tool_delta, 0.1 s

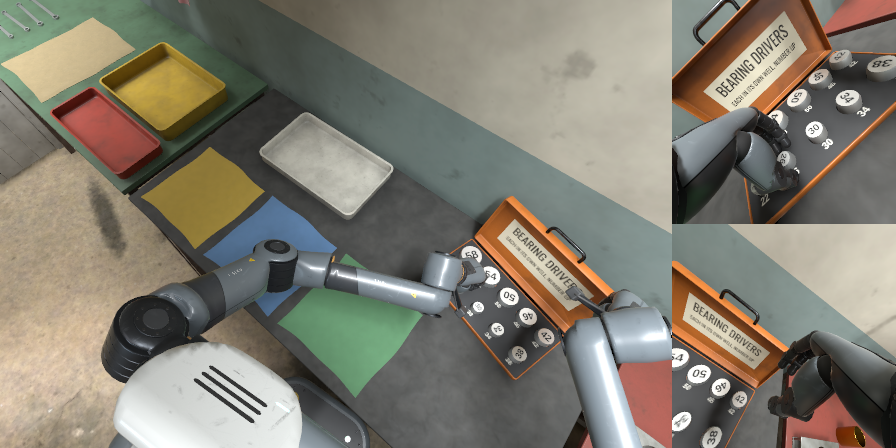R 507 743 196, 1 100 0, 83 -1 56, 43, tips 16 17 123, 26 76 125, 6 76 124, -13 40 67. L 326 946 332, 0 100 0, -91 0 -42, 33, tips 16 -21 124, 26 -71 125, 6 -71 125, -13 -40 66. Base. Camera 977, 0 88 48, 100 0 0

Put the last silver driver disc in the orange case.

R502502499500500500499t500500500i500500500r500500500 L499500495500500500499t501499500i500500500m500499500r500500500 B500500500
